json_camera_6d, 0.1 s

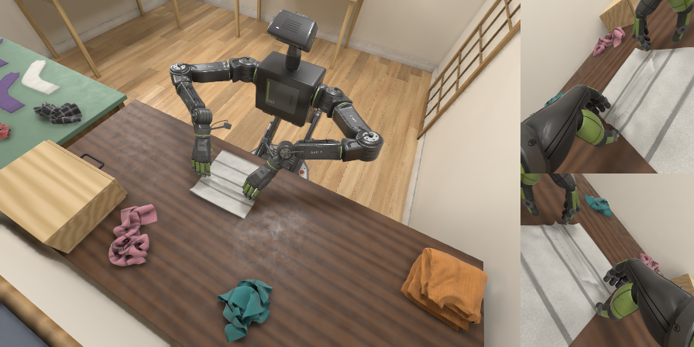R -225 -21 1007, -5 65 76, 0 76 -65, 45, tips 15 17 124, 21 77 125, 4 77 125, -12 77 121, -28 79 109. L -28 66 961, -15 61 78, 80 -39 46, 45, tips 15 -16 125, 21 -77 125, 4 -77 125, -12 -77 122, -28 -79 109. Base. Camera 886, 5 -56 -83
{"right": {"position": [-0.225, -0.021, 1.007], "rotation": [0.999, 0.027, 0.038, 0.005, 0.758, -0.652], "gripper": 0.045, "thumb": [0.015, 0.017, 0.124], "index": [0.021, 0.077, 0.125], "middle": [0.004, 0.077, 0.125], "ring": [-0.012, 0.077, 0.121], "little": [-0.028, 0.079, 0.109]}, "left": {"position": [-0.028, 0.066, 0.961], "rotation": [-0.581, -0.689, 0.433, 0.800, -0.386, 0.459], "gripper": 0.045, "thumb": [0.015, -0.016, 0.125], "index": [0.021, -0.077, 0.125], "middle": [0.004, -0.077, 0.125], "ring": [-0.012, -0.077, 0.122], "little": [-0.028, -0.079, 0.109]}, "base": [0.000, 0.000, 0.000]}

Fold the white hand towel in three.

{"right": {"position": [-0.216, -0.041, 1.015], "rotation": [0.999, 0.021, 0.045, 0.013, 0.772, -0.636], "gripper": 0.045, "thumb": [0.015, 0.016, 0.125], "index": [0.021, 0.077, 0.125], "middle": [0.004, 0.077, 0.125], "ring": [-0.012, 0.077, 0.121], "little": [-0.027, 0.080, 0.109]}, "left": {"position": [-0.019, 0.048, 0.968], "rotation": [-0.581, -0.690, 0.433, 0.803, -0.397, 0.444], "gripper": 0.045, "thumb": [0.015, -0.016, 0.125], "index": [0.021, -0.077, 0.125], "middle": [0.004, -0.078, 0.126], "ring": [-0.012, -0.077, 0.122], "little": [-0.028, -0.079, 0.109]}, "base": [0.000, 0.000, 0.000]}
